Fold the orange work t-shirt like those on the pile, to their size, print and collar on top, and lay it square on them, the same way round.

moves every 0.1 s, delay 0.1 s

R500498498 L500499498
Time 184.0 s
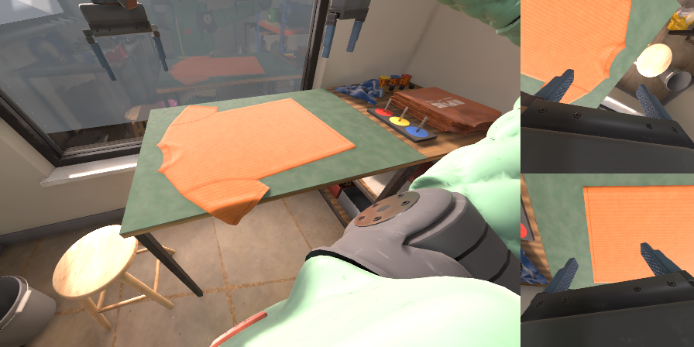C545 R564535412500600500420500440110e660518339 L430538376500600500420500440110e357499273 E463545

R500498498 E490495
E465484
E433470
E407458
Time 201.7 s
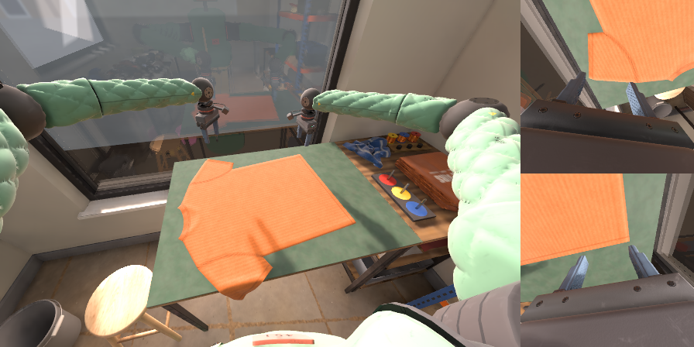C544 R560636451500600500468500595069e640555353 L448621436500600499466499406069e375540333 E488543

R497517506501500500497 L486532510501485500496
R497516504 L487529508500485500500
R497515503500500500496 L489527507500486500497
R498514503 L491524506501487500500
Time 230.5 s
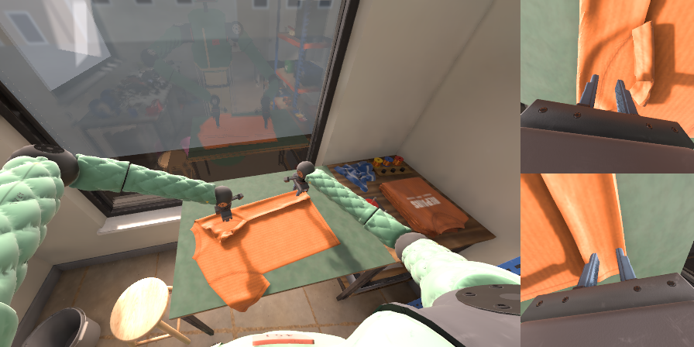C544 R557707426494599516467483593031e632647311 L461705383494599516533517407030e373575331 E488543

R497511499493500497500 L499514502493500497500
R498512498494500498500 L499515499494500498500
R499510498495500498500 L500515498495500498500
R500510497495500498500e482504510 L499513498496500498500
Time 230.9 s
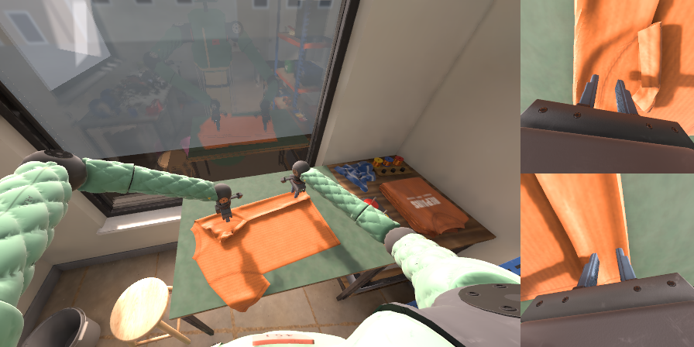C544 R556713426498600506467494594031e626648316 L461711384498600505533506406030e375579331 E488543

R500509497496500498500 L499511498496500499500
R500505496 L501506495
R501500494 L502501492
R503498490 L502498489e503502501
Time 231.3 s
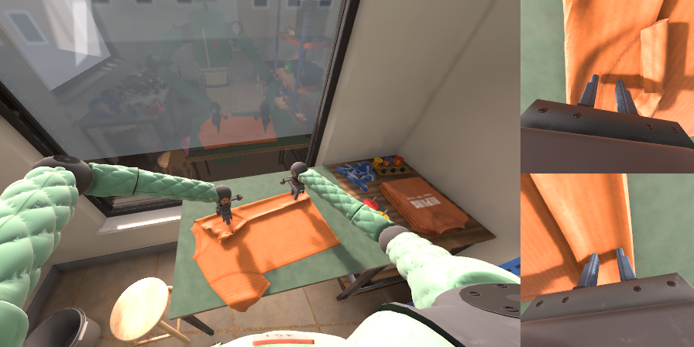C544 R556717425500600500467500594031e623649317 L461716384500600500533500406030e376583331 E488543

R503498488 L502498487e503502501
R503498487 L503498486e503503501
R503498487 L504500483e502505500
R505498486 L504500483e502505500
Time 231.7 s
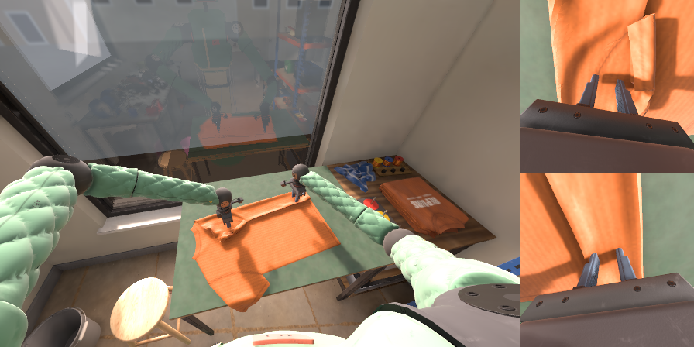C544 R557717421500600500467500594031e626649314 L463716379500600500533500406030e376583331 E488543

R506499484 L505499481e501506499
R505499483 L505499481e500504499
R504498483 L505499480e500504499
R505498483 L505498481e500504499
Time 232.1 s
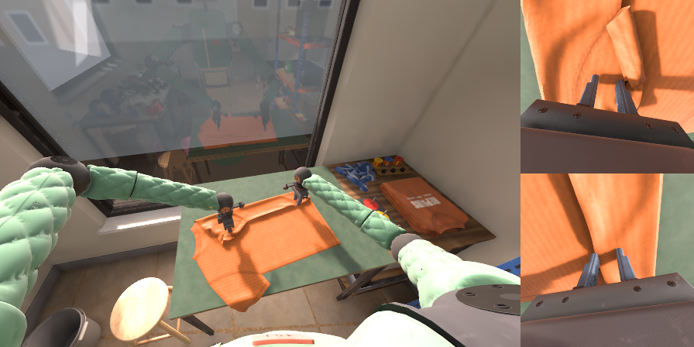C544 R560717415500600500467500594031e631649310 L465717372500600500533500406030e375583330 E488543

R505498484 L505499480e502504500
R504499485 L504499482
R504499485 L504499483
R504499487 L504499484
